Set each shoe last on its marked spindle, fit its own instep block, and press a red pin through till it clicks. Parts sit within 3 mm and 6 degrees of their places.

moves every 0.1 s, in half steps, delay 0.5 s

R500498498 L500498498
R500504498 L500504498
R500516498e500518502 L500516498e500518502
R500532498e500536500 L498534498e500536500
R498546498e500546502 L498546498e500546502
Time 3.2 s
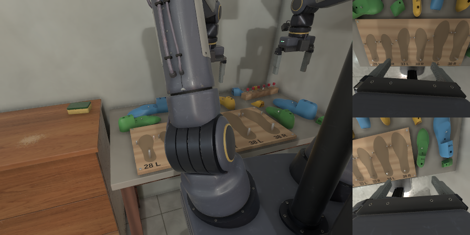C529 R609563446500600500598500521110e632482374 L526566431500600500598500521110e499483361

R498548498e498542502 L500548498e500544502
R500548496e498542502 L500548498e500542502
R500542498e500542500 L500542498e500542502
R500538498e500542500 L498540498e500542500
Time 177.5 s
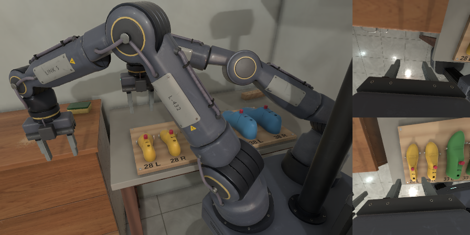C529 R470580404496600500595504530055e547543396 L416596366501600500596499530060e487511347

hold
hold
hold
hold
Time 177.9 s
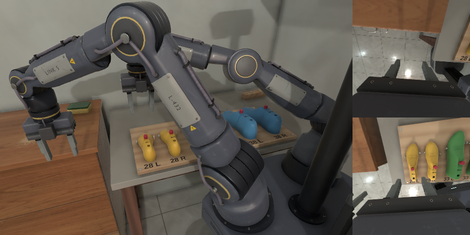C529 R470580404496600500595504530055e548542397 L416596366501600500596499530060e487511347

hold
hold
hold
hold
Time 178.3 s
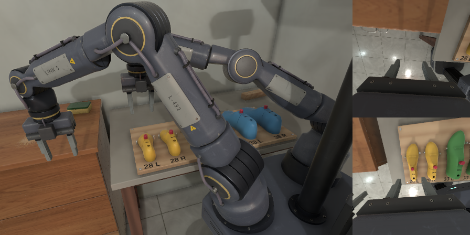C529 R470580404496600500595504530055e548542397 L416596366501600500596499530060e487511347

hold
hold
hold
hold
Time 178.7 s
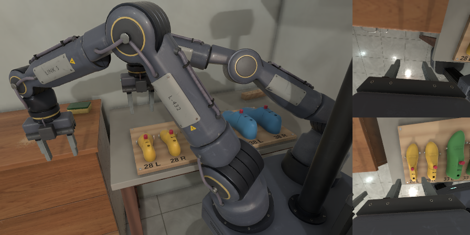C529 R470580404496600500595504530055e548542397 L416596366501600500596499530060e487511347

done
